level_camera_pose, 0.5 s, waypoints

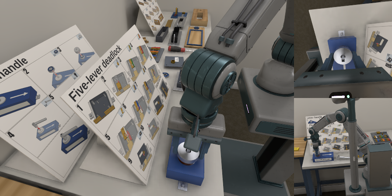R 98 377 248, -1 100 0, -97 -1 26, 53. Base. Camera 452, -1 64 77, 100 2 0
R524594312499600500403499526053 B500500500

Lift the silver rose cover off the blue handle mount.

R525582316500600500403500526043
